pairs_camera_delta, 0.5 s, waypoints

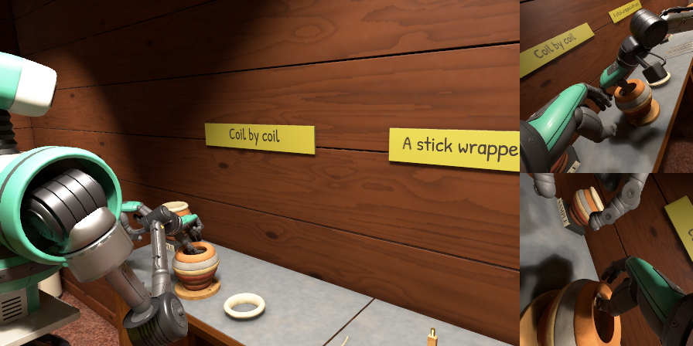R -205 225 1203, 45 76 46, -3 -50 86, 37, tips 15 21 124, 24 72 125, 6 73 125, -10 40 64, -21 38 59. L -356 186 1188, 52 84 16, -85 53 -3, 36, tips 15 -21 124, 24 -72 126, 7 -72 125, -10 -41 65, -21 -39 59. Base. Camera 584, -4 -98 -20

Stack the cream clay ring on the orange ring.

R: position x=+0 y=-19 z=-9 rotation rx=-0.2 ry=+0.0 rz=+0.0 grip=+6 thumb thumb_x=+0 thumb_y=-3 thumb_z=+0 index index_x=+0 index_y=+4 index_z=+0 middle middle_x=+0 middle_y=+3 middle_z=+0 ring ring_x=+0 ring_y=+0 ring_z=+2 little little_x=+0 little_y=+0 little_z=+0 | L: position x=+0 y=-1 z=+0 thumb thumb_x=+0 thumb_y=+1 thumb_z=+0 ring ring_x=+0 ring_y=+0 ring_z=+0 little little_x=+0 little_y=+0 little_z=+0 | base forward=+0 left=+0 turn_left=+0.0
